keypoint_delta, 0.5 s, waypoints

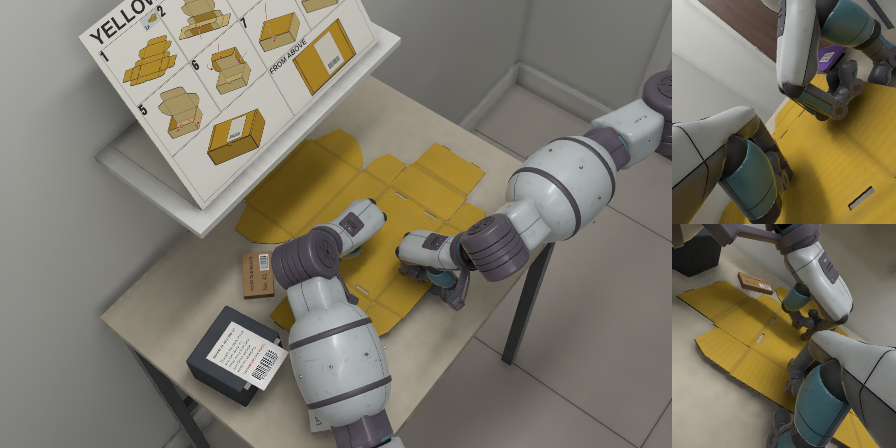R 88 1340 702, 1 100 1, -77 0 64, 3, tips 24 25 133, 30 44 90, 8 54 93. L -26 1316 794, -7 91 41, -69 26 -68, 0, tips 29 -55 100, 26 -59 153, 8 -54 93. Base. Camera 1338, -4 85 53, 100 5 0

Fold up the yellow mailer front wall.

R514483488443496546451485539t500501500i500500500m500501500 L497520501502502496502502496t500500500i503514494m500500500 B500500499
